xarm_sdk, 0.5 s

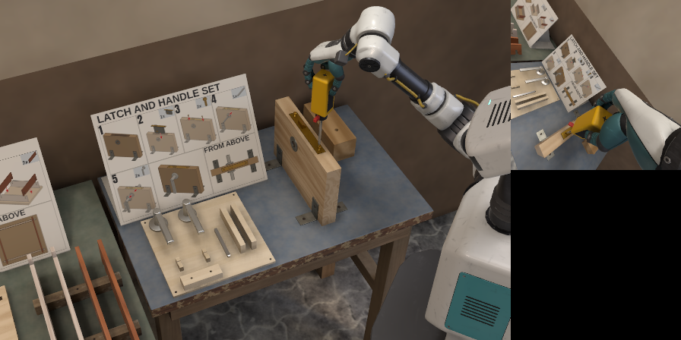R 468 -425 397, 0 0 -100, 98 -18 0, 36, tips 15 22 124, 24 72 125, 6 73 125, -11 43 56, -22 42 51. Base. Camera 5 871 1498, 31 -63 -71, -90 -44 0
arm.set_servo_cartesian([467.9, -425.5, 397.5, 180.0, -0.2, 79.8])
arm.set_gripper_position(315)
arm.move_thumb(15.2, 22.0, 124.0)
arm.move_index(24.0, 72.3, 125.2)
arm.move_middle(5.8, 72.7, 125.0)
arm.move_ring(-10.5, 42.6, 55.8)
arm.move_little(-22.0, 41.5, 51.1)
base.move(0.0, 0.0, 0.0)

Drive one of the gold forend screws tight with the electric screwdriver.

arm.set_servo_cartesian([467.8, -425.7, 389.8, 180.0, -0.1, 79.8])
arm.set_gripper_position(184)
arm.move_thumb(19.3, 61.5, 108.1)
arm.move_index(21.7, 51.9, 119.2)
arm.move_middle(5.5, 53.2, 117.5)
arm.move_ring(-10.8, 42.8, 55.3)
arm.move_little(-21.5, 41.3, 51.7)
base.move(-0.1, -0.1, 0.0)
